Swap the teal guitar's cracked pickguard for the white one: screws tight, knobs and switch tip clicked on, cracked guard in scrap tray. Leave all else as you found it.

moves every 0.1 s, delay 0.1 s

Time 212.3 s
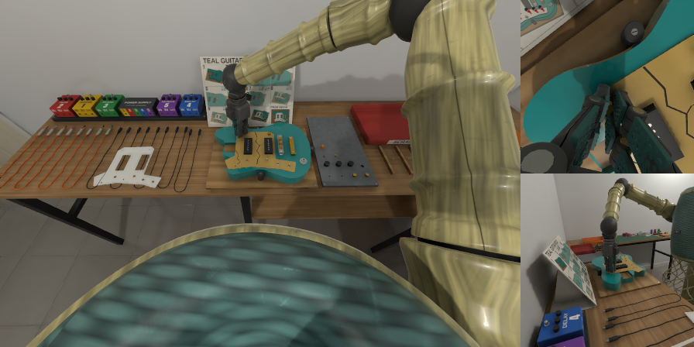C554 R481639408500600500573500432007e571521354 E507555

R500500500499447500500e516521506
R500500499500447500500e515521506
R500500500500447500500e514520505
R500500500499447500500
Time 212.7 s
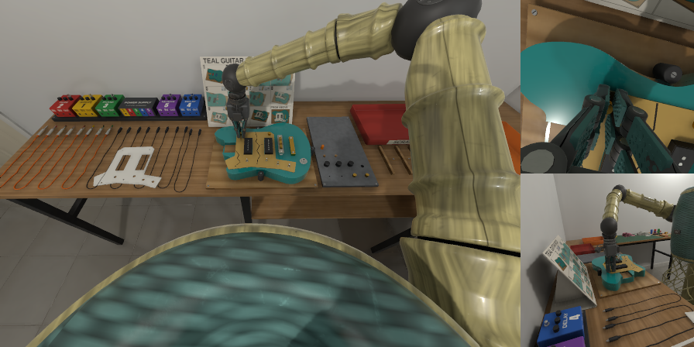C554 R481639408500600500600500506007e577529357 E507555

R500500500499448500500e510518504
R500500500500448500500e511517503
R500500500500448500500e508516503
R500500500500449500500e507516503
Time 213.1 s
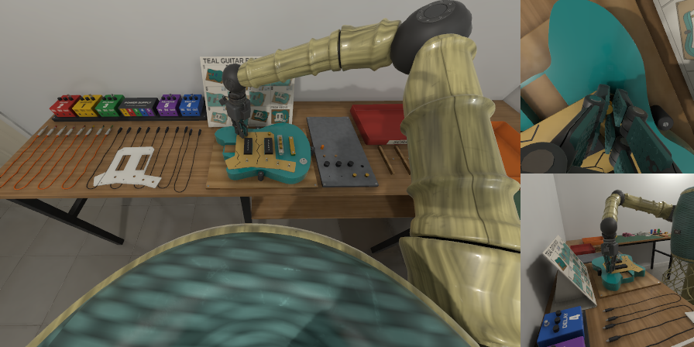C554 R481639408500600500565500576007e582537358 E507555

R500500500500450500500
R500500500500450500500e505512502
R500500500500450500500e506514502
R500500500500449500500e505513502
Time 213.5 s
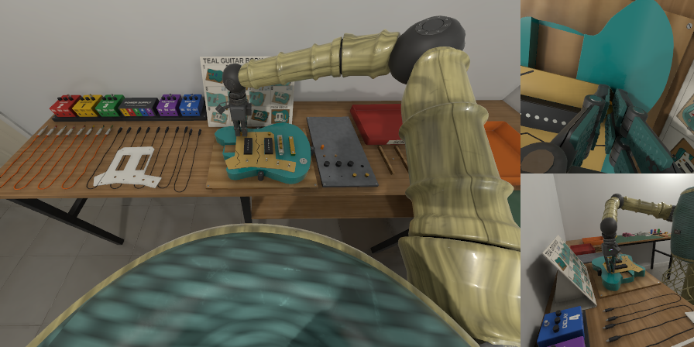C554 R481639408499600500493500600007e585543360 E507555

R500500500500449499500e503512502
R500500500500450499500
R500500500500450500500e504509501
R500500500500450500500e504510501
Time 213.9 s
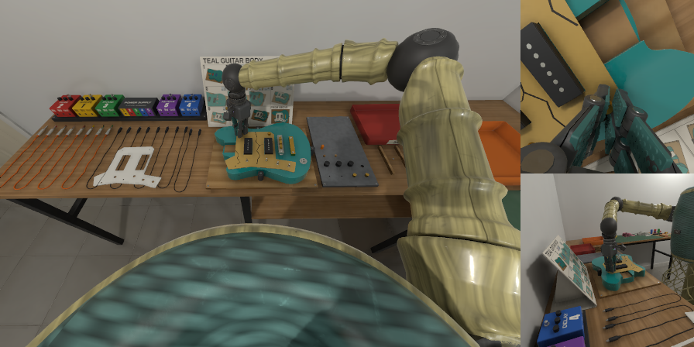C554 R481639408500600500425500566007e587547360 E507555

R500500500500450500500e503510501
R500500500500450500500e503510501
R500500500500450500500e503509501
R500500500500450500500e502508501
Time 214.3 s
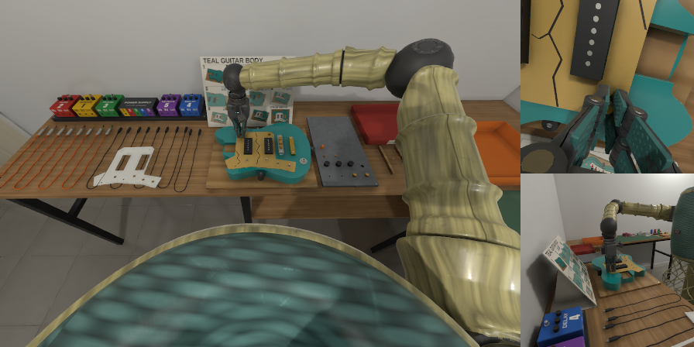C554 R481639408499600500400499496007e588552361 E507555

R500500500500450500500e501508501
R500500500500450500500e503507500
R500500500500455500500e500506501
R500500500500473500500
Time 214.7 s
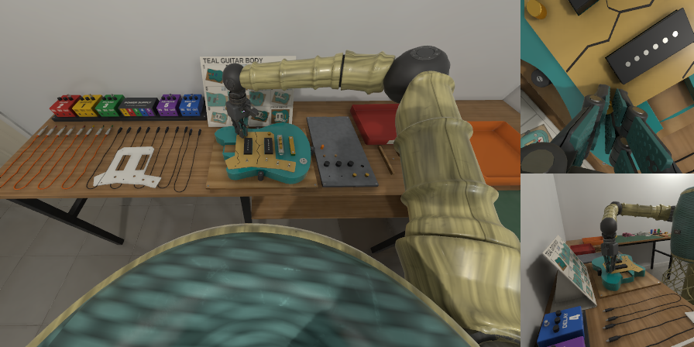C554 R481639408499600500430499428007e589555361 E507555

hold
hold
R500500500500500500510
R500500500500500499507
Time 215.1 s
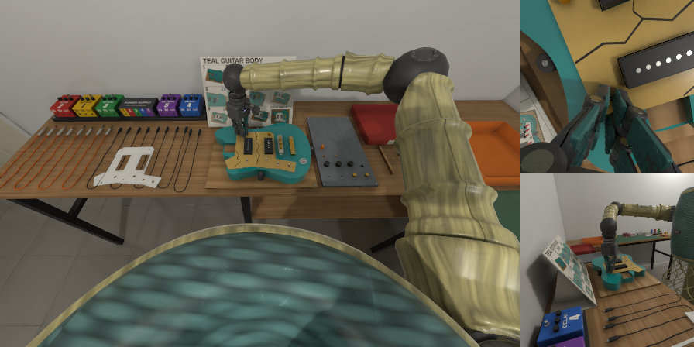C554 R481639408499600500442499419007e589556361 E507555

R500499500500504499500
R499495499500522500500e501496499
R500490499500541500500e500493499
R500492500500548500500e498490499
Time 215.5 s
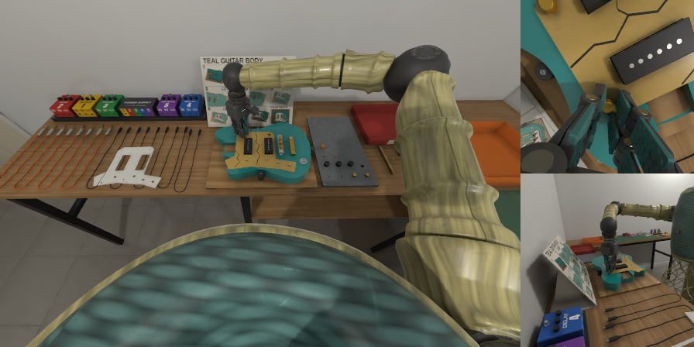C554 R481638408500600500425499434015e589555361 E507555

R499497500501550500500e498490499
R500500500501550500500
R500499500500550500500e498492499
R500499499500550500500
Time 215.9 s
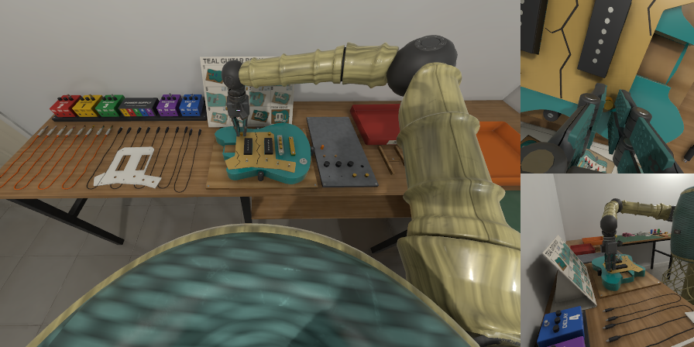C554 R481636408500600500400500505015e588550360 E507555

R499500499500550500500e497492499
R499499500500550500500
R500500500500550500500e496491499
R500500500500550500500
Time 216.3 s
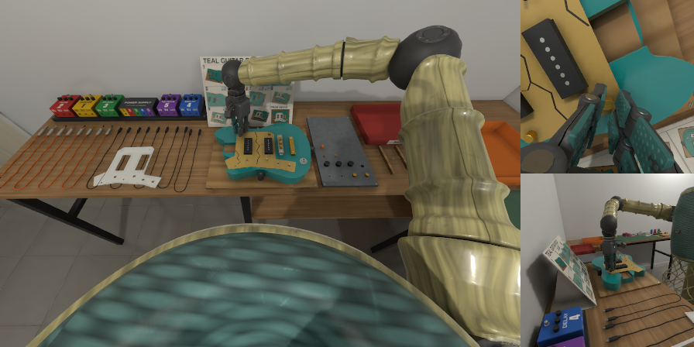C554 R481636408500600500431500573014e587546360 E507555

R500500500500550500500e497489498
R500499500500550500500
R500500500501550500500e496489498
R500499500501550500500
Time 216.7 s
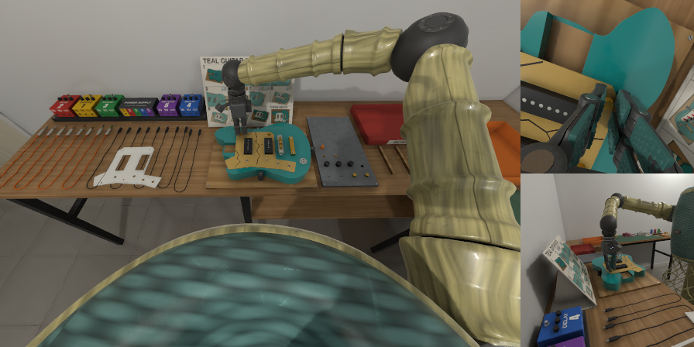C554 R481636408500600500501500600014e585541359 E507555

R500500499500550501500e495488498
R500499500500551500500
R500499500500552500500e492486497
R500500500500552500500
